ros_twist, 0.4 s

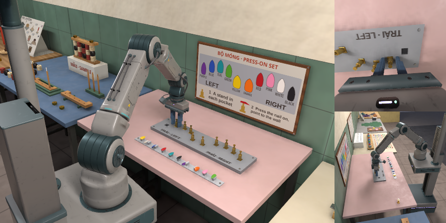R 581 267 855, 0 0 -100, -14 99 0, 30. Base. Camera -279 -731 1581, 56 69 -45, 78 -63 1

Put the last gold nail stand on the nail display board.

twist: {linear: {x: -0.011, y: 0.022, z: 0.127}, angular: {x: 0.00, y: 0.00, z: 0.02}}
gripper: {position: 0.030}
cmd_vel: {linear: {x: 0.000, y: 0.000}, angular: {z: 0.000}}
